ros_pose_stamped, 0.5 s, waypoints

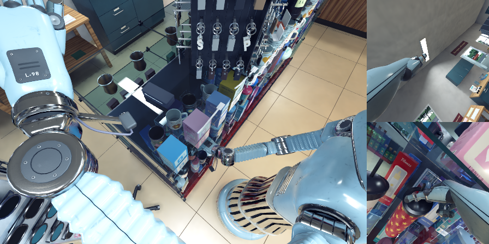R 526 36 470, 21 1 -98, 97 -9 21, 44, tips 77 63 111, 28 122 133, 7 125 128, -9 58 72, -21 59 66. L 665 289 1260, 80 -17 -57, -47 40 -79, 54, tips 57 -141 61, 29 -204 87, 5 -218 91, -20 -206 88, -45 -176 76. Camera 301 339 1428, 35 -34 -87, -76 -64 -5
right_pose: {position: {x: 0.5258, y: 0.0363, z: 0.4697}, orientation: {x: 0.734, y: 0.670, z: 0.081, w: 0.070}}
right_gripper: {position: 0.0445}
right_thumb: {thumb_x: 0.0769, thumb_y: 0.0628, thumb_z: 0.1115}
right_index: {index_x: 0.0282, index_y: 0.1223, index_z: 0.1335}
right_middle: {middle_x: 0.0069, middle_y: 0.1251, middle_z: 0.1276}
right_ring: {ring_x: -0.0092, ring_y: 0.0580, ring_z: 0.0723}
right_little: {little_x: -0.0205, little_y: 0.0586, little_z: 0.0661}
left_pose: {position: {x: 0.6651, y: 0.2893, z: 1.2598}, orientation: {x: -0.452, y: 0.763, z: -0.313, w: 0.342}}
left_gripper: {position: 0.0541}
left_thumb: {thumb_x: 0.0574, thumb_y: -0.1405, thumb_z: 0.0607}
left_index: {index_x: 0.0293, index_y: -0.2040, index_z: 0.0869}
left_middle: {middle_x: 0.0046, middle_y: -0.2181, middle_z: 0.0913}
left_ring: {ring_x: -0.0198, ring_y: -0.2062, ring_z: 0.0880}
left_little: {little_x: -0.0446, little_y: -0.1756, little_z: 0.0760}

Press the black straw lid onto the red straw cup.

right_pose: {position: {x: 0.5258, y: 0.0364, z: 0.4696}, orientation: {x: 0.734, y: 0.671, z: 0.081, w: 0.070}}
right_gripper: {position: 0.0728}
right_thumb: {thumb_x: 0.0770, thumb_y: 0.0565, thumb_z: 0.1125}
right_index: {index_x: 0.0268, index_y: 0.1455, index_z: 0.1300}
right_middle: {middle_x: 0.0059, middle_y: 0.1482, middle_z: 0.1259}
right_ring: {ring_x: -0.0095, ring_y: 0.0581, ring_z: 0.0731}
right_little: {little_x: -0.0193, little_y: 0.0588, little_z: 0.0662}
left_pose: {position: {x: 0.6650, y: 0.2893, z: 1.2598}, orientation: {x: -0.451, y: 0.763, z: -0.313, w: 0.341}}
left_gripper: {position: 0.0540}
left_thumb: {thumb_x: 0.0566, thumb_y: -0.1406, thumb_z: 0.0607}
left_index: {index_x: 0.0292, index_y: -0.2041, index_z: 0.0871}
left_middle: {middle_x: 0.0048, middle_y: -0.2174, middle_z: 0.0922}
left_ring: {ring_x: -0.0200, ring_y: -0.2054, ring_z: 0.0887}
left_little: {little_x: -0.0453, little_y: -0.1755, little_z: 0.0766}
